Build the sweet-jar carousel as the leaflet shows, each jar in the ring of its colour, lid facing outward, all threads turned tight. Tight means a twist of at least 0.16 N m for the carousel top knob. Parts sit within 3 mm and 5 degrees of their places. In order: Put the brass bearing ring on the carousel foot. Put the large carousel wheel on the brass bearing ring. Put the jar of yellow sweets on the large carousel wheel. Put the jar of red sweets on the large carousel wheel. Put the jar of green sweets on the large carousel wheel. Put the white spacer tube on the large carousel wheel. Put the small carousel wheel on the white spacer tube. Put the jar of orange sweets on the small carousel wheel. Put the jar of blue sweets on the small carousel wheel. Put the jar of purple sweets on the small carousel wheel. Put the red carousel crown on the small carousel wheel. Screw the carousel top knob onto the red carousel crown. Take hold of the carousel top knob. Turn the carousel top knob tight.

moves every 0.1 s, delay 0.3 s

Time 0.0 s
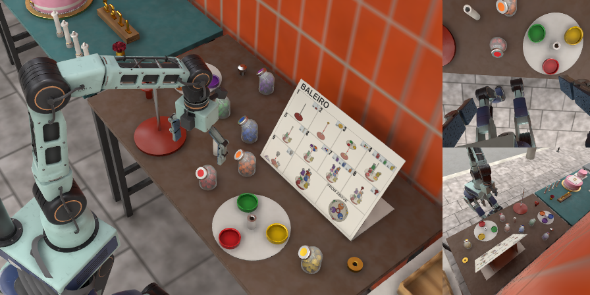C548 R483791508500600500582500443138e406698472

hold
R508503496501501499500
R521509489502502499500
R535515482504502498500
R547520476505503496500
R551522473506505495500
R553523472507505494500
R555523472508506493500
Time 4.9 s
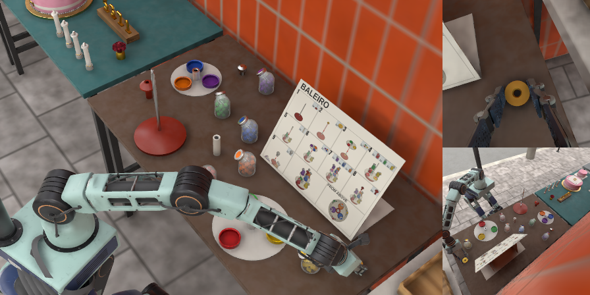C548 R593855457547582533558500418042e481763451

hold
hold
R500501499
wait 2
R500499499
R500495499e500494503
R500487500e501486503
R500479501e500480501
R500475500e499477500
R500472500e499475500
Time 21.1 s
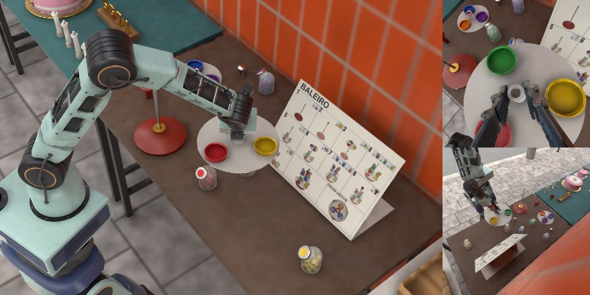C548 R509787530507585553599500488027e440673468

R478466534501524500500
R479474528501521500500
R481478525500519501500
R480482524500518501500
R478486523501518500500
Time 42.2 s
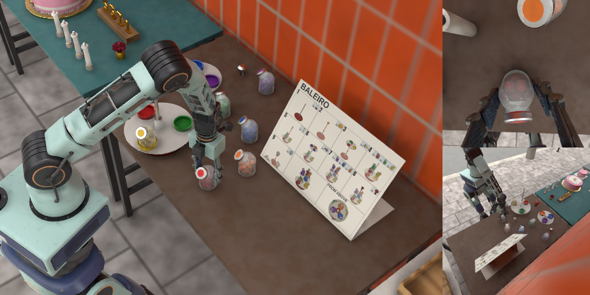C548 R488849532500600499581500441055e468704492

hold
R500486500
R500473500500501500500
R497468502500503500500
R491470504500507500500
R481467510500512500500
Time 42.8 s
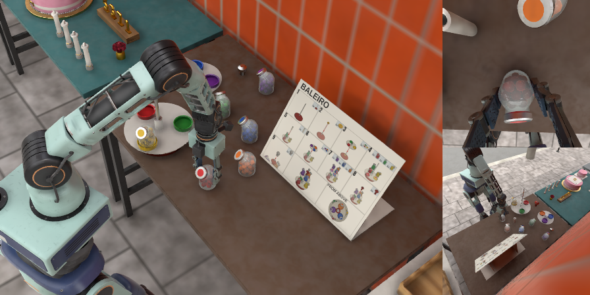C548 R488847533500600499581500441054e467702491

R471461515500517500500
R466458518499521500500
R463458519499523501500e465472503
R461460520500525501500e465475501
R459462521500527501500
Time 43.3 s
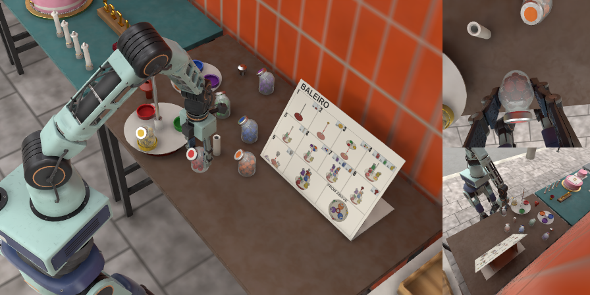C548 R478826538501600500565499424054e451685491

R457467522499527501500
R453471524499528501500
R450479526500527500500
R449488527500526500500
R448499527500526501500
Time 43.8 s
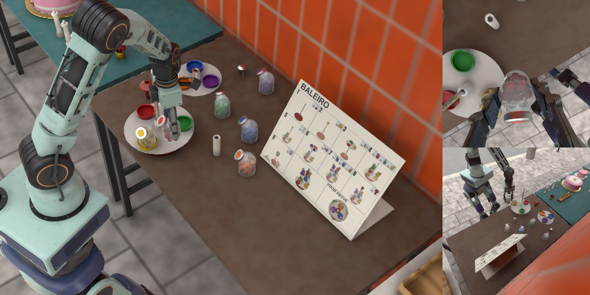C548 R458807548500600500527500404054e435674492

R449508527500525501500e488505522
R451514526500522501500
R455518524500518500500
R466519517501513500500
R480517510501507500500
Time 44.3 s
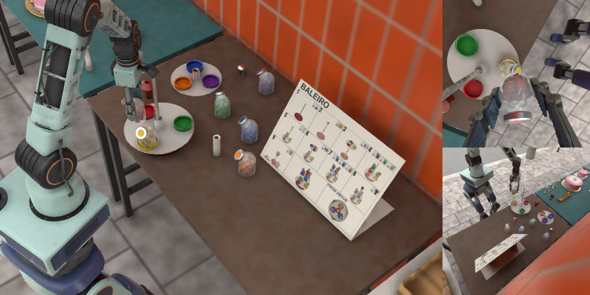C548 R431803563500600499478499402054e421672501

R492510504501503501500
R498503501
hold
hold
hold
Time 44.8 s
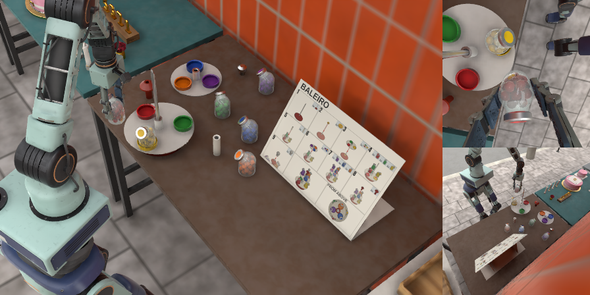C548 R415812571500600500458499409054e417677512

B502503496
B504509490
R500500501 B507515483
B511521476
B514526470
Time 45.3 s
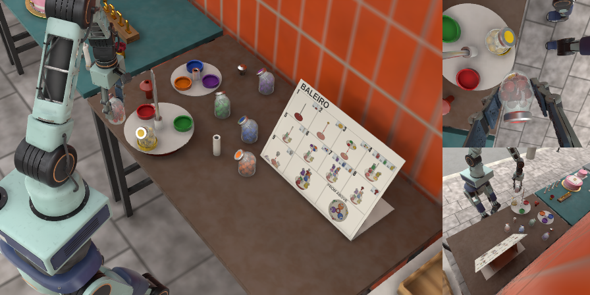C548 R416811572499600500457500410054e417677513

B516529466
B517532463
B518533462
B518534461
B517533461
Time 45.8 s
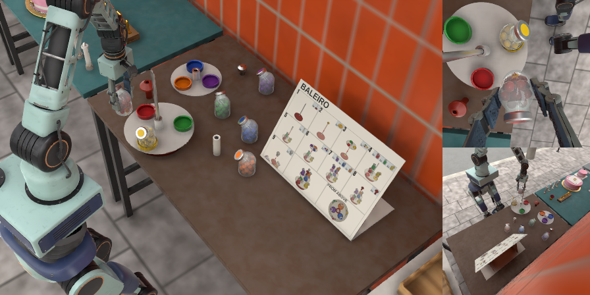C548 R421812582499600500448500415054e416677522

B517532462
B516528466
B513525471
B510520477
B508515483
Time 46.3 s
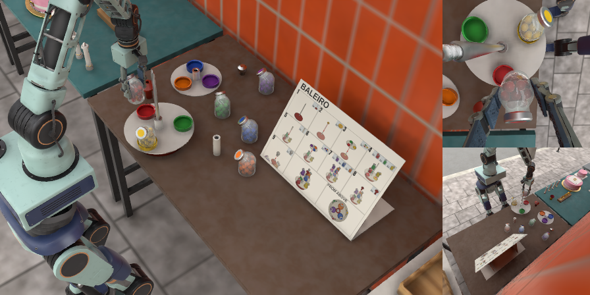C548 R431812596499600500435500424054e417677539

B505508490
hold
hold
hold
hold
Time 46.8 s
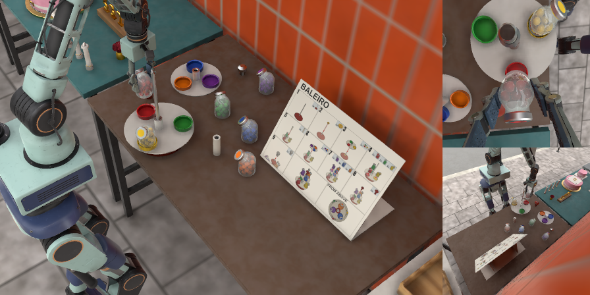C548 R435812601499600500431499428054e418677544

R499509500
R499520500
R499530501500501500500
R499534501
R499531500
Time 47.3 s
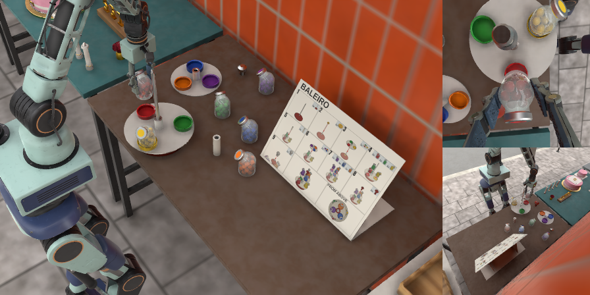C548 R435816600499600500431499428054e419679547

R499526500
R499518500
R500513500
R500511500
R500509500
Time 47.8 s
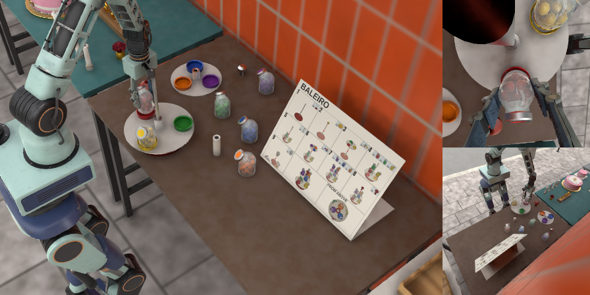C548 R434832601499600500430499428054e423687556

R500505500
hold
hold
hold
R500500500500500500516
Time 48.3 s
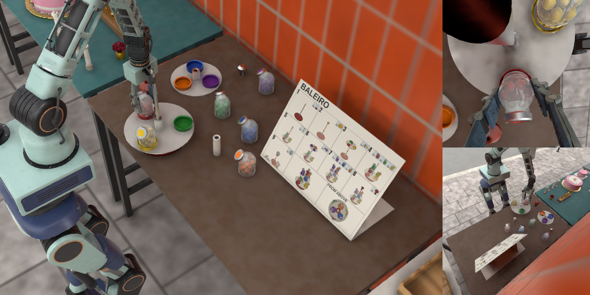C548 R434836601500600500430500428054e424690559

hold
hold
hold
R500492500
R500476500
R500462499500497500500e495479474
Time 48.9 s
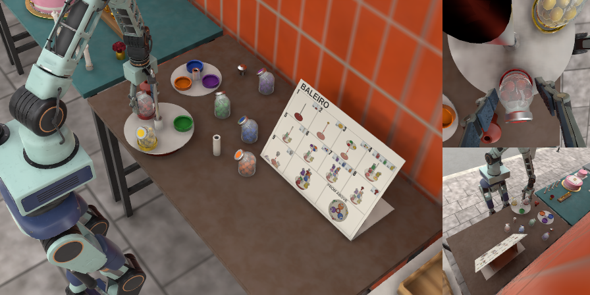C548 R434836601500600500430500428070e424690559

R500453500500492501500e494476469
R504455503500488501500e494480473
R507467508500484500500e499490483
R514481515499479500500
R522491525500473500500
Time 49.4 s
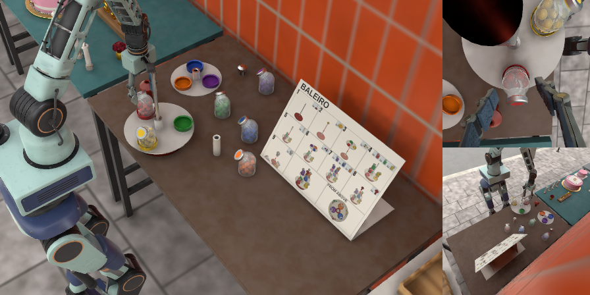C548 R434818601499600501436500423070e420679546

R527499530500469501510
R527503531500467501500
R527505529501467500500
R527506525501467499500
R529507522501467499500
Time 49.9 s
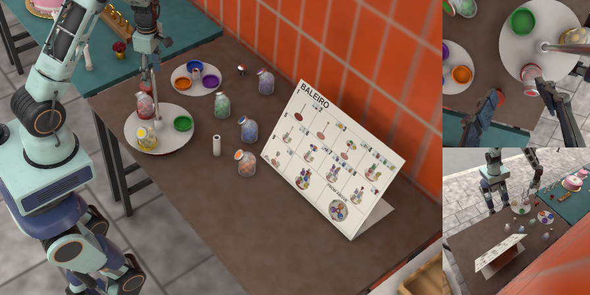C548 R443811610499600500473499404071e427683547

R530508518501468500500e524527504
R532507512501468500500e524527501
R535507507501467500500e522524498
R536507501501466499500e521522495
R536508495501467499500e520520491
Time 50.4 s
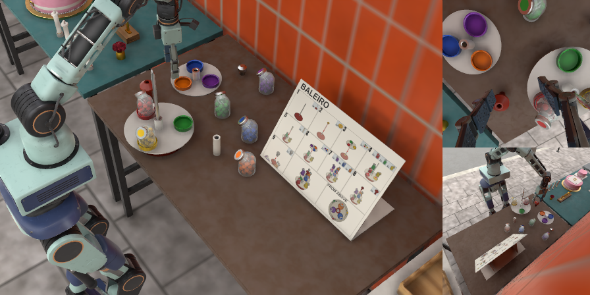C548 R461814624499600499540499408080e442701552

R536507489501468500500e518517488
R537507485501467500500e518516486
R538509483501467500500e518517485
R541512481501467499500e518519484
R536515482501472499500e516520487
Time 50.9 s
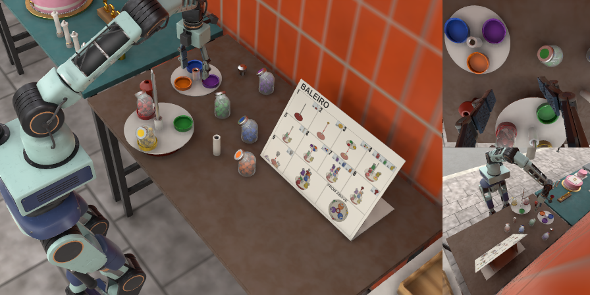C548 R478818623499600499583500445080e451710549

R527517486500481500500
R515514492500490499500
R506508497500496499500
hold
hold
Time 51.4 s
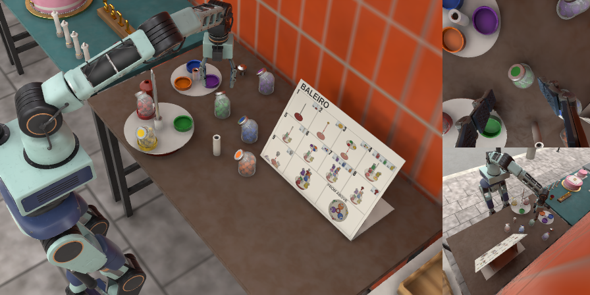C548 R497825613499600500600501495080e460721542

R502508500500499500500
R503517499
R502526499500499500500
R502531499
R501532500
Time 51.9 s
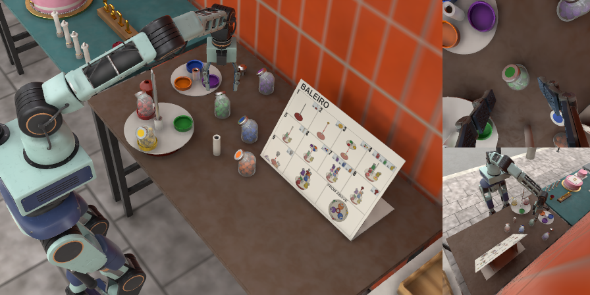C548 R500829612500600499600500499080e461725542

R501529500
R500522500
R500516500
R500508500
hold
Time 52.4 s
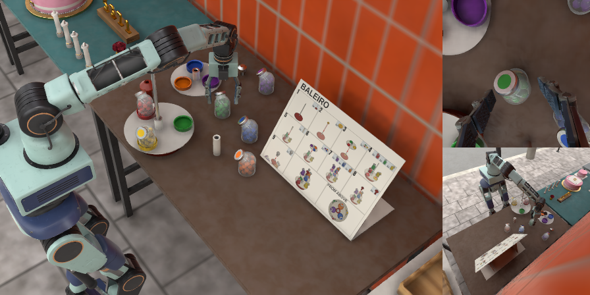C548 R500845612500600499600500500080e463734545

hold
R500500500500500500464
hold
hold
hold
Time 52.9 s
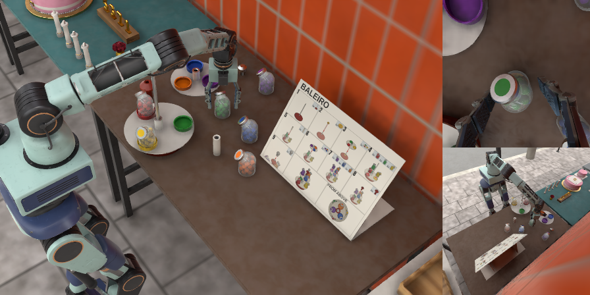C548 R500848612500600500600500500080e463735546

hold
hold
hold
hold
R500487500e500492495
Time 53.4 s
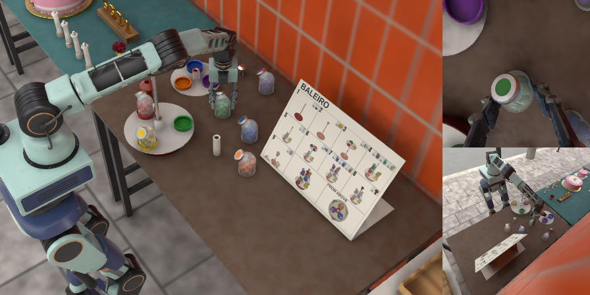C548 R500848612500600499600500500054e463736546

R500474500500501500500e500485492
R498471498500507500500
R495477496500513500500
R489482491500521500500
R483484487500527500500
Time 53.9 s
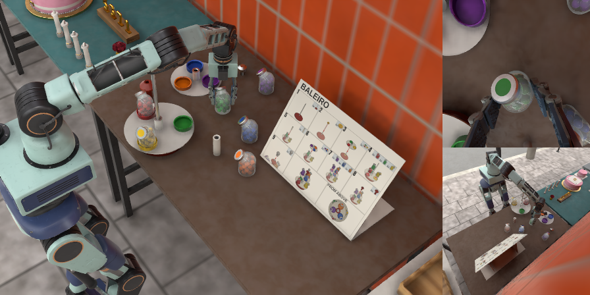C548 R500840612500600500600500496054e463730543

R480486486500529501500
R481487486499531501500
R482490486499530501500
R481491486500531501500e490477495
R482491486500530500500e490479495
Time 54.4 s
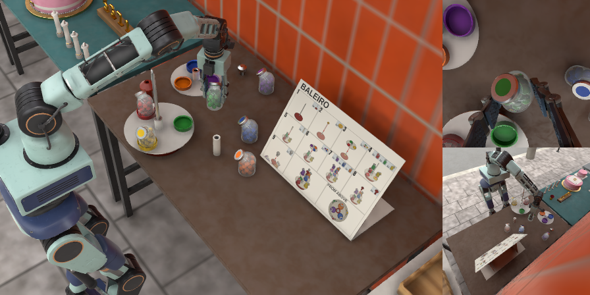C548 R492832606501600500589500454054e460717540

R483491486499530500500
R482491486499530501500
R481491487499531501500
R481492486500531501500
R480492485500531500500
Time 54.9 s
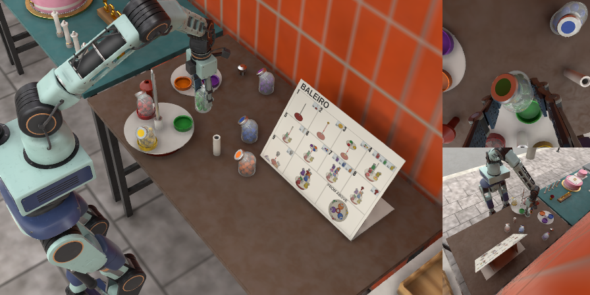C548 R482827598500600500544500410054e452702537

R478493483499530500500
R477494482499528501500
R481500485499521501500
R487505490500512500500
R493505495500505500500
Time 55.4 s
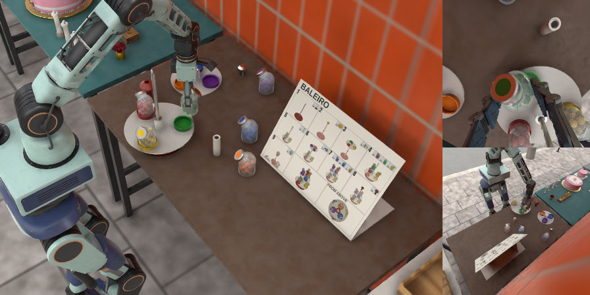C548 R471824590500600500493500400054e443692537

hold
hold
hold
R500507499
R501513497
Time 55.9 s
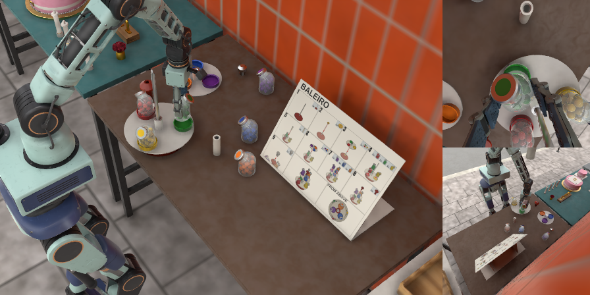C548 R466825587500600500477500403054e439688538

R501515498e510510501
R501513499e509509501
R500511500e505507504
R500509500e503505504
R499508500e503505504
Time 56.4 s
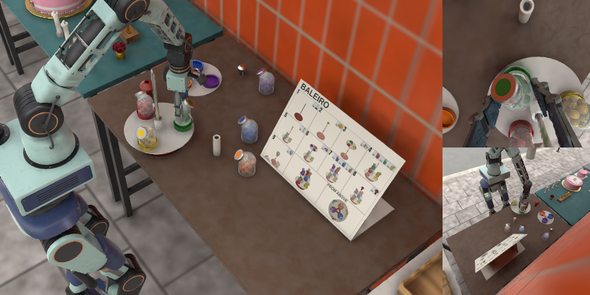C548 R467831586500600500477500403054e442692539

R500508500e502505504
Re501503502
hold
hold
hold
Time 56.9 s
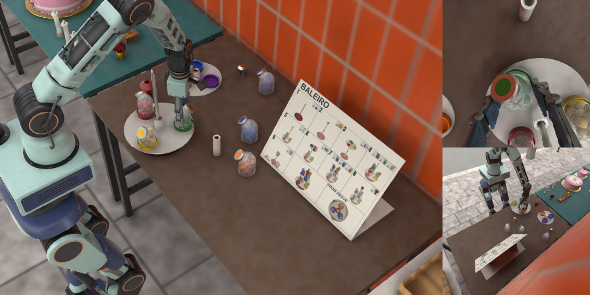C548 R467836586500600500477500403054e444694541

R500501499500500501516
hold
R500501500
hold
R499493501
R500479500
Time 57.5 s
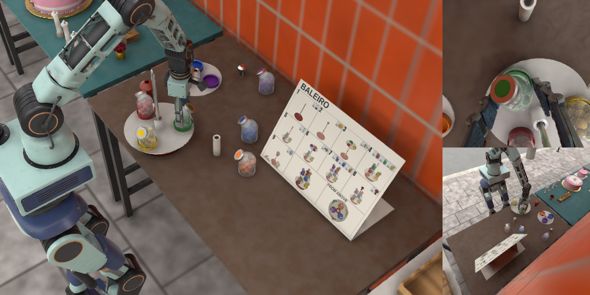C548 R467836586499600500477500403070e444695540

R500465500500501501500
R500456500501502502500
R501458499501502505500
R502468497501503507500
R510481493502505510478
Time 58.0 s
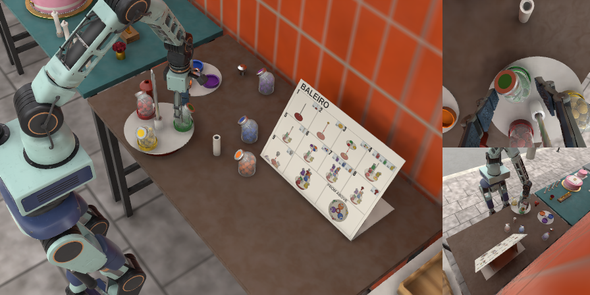C548 R467827586499600500476500403070e441690537

R520491487504506513500
R531502479506508517500
R538510473508511521500
R543516469510513524500e550557458
R544519469512513525500
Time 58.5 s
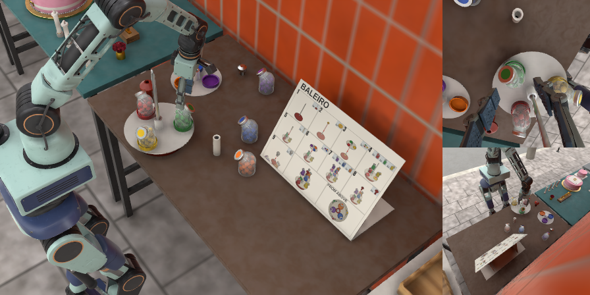C548 R471812583485599505469500405060e443687525

R542521470512512523500
R539523472511510519500
R529524478509508513500
R516522487505505507500
R507516494502502503500
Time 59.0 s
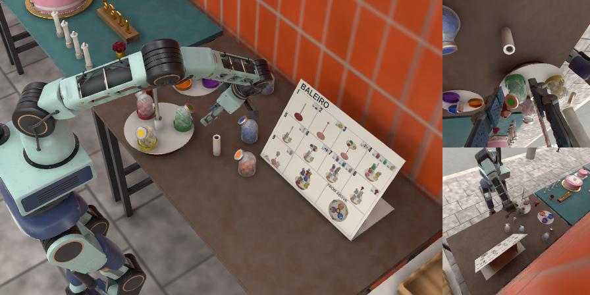C548 R495821565447578532448500415048e469725504

hold
hold
hold
hold
R497511502
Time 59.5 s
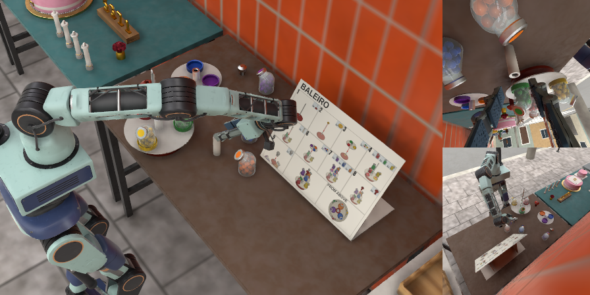C548 R502829560441570541443500418048e472737502

R493521504499501499500
R489528507
R487529508
R489525508
R492518506
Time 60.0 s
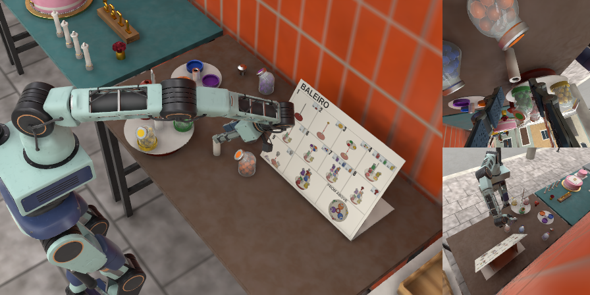C548 R500833561442571541442500418048e472739502

R496508503
hold
R500500500
R500500500500500500464
hold
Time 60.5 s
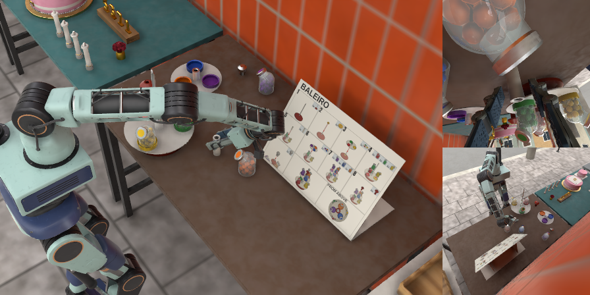C548 R495844564442571541442500418048e472743504

hold
hold
hold
hold
hold
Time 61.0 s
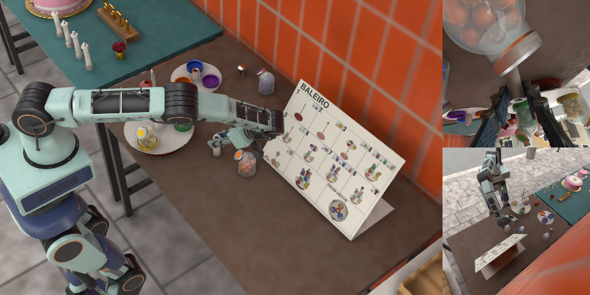C548 R495844564442571541442500418023e472743504

hold
R500486500
R500471500e496478492
R501455499e495469492
R500446499500499500500e493465493
R500442500500498500500
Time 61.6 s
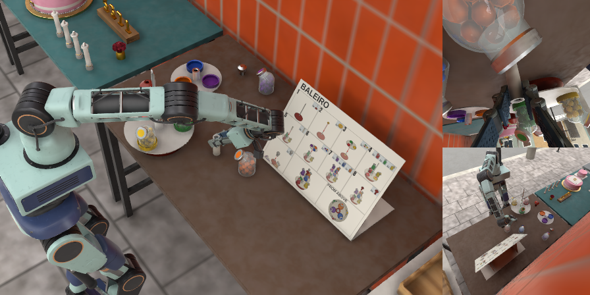C548 R495843564442571541442500418022e472741504

R499442500500497501500
R498446501501496501500
R494449502501496501500
R483450506500496501500
R472453511500496501500
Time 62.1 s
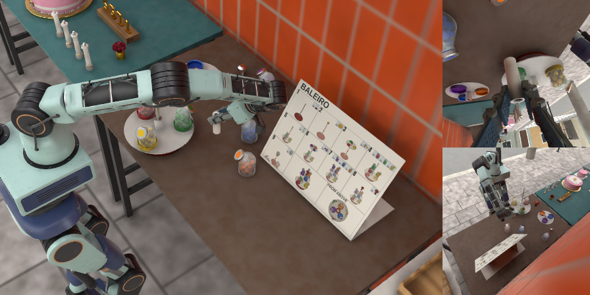C548 R495811564442572539444500417022e466719501

R464457514500496501500e479464499
R461460515500496501500e478466499
R459464516500496501500e477468501
R456466518500496501500
R455467518500496501500
